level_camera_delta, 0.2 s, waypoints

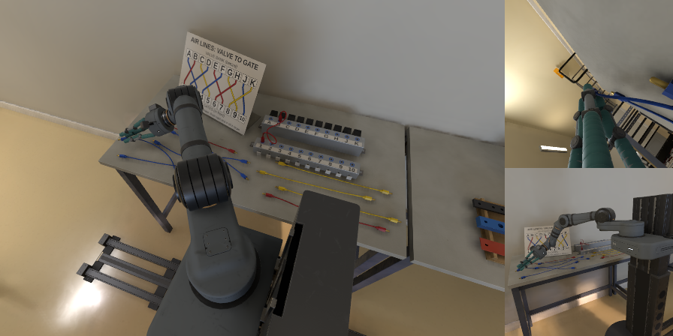R -514 747 680, -92 38 -10, 38 92 3, 17. Base. Camera 800, 0 82 57, 100 0 0

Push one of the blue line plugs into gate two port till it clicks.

R504493500500500500483
